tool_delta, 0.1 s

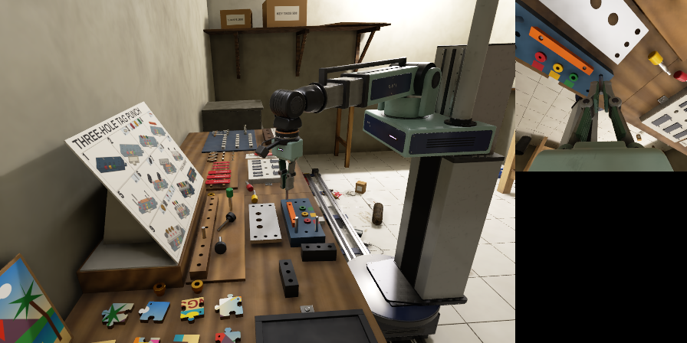R 72 354 773, 0 100 0, -68 0 73, 6. Base. Camera 443, -1 37 93, 100 3 0

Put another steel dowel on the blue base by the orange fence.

R498499504500500500494 B500500500
